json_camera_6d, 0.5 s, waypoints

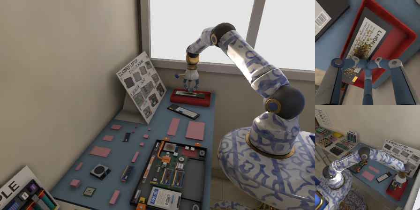R 200 -82 1239, 1 87 50, 27 -48 84, 0, tips 0 -10 132, 5 5 132, -5 5 132. Base. Camera 1401, 0 -87 -50
{"arm": {"position": [0.200, -0.082, 1.239], "rotation": [-0.964, -0.125, 0.235, 0.266, -0.479, 0.836], "gripper": 0.000, "thumb": [0.000, -0.010, 0.132], "index": [0.005, 0.005, 0.132], "middle": [-0.005, 0.005, 0.132]}, "base": [0.000, 0.000, 0.000]}

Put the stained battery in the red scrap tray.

{"arm": {"position": [0.206, -0.068, 1.246], "rotation": [-0.964, -0.125, 0.233, 0.264, -0.480, 0.837], "gripper": 0.016, "thumb": [0.000, 0.009, 0.116], "index": [-0.016, -0.010, 0.106], "middle": [0.017, -0.010, 0.107]}, "base": [0.000, 0.000, 0.000]}
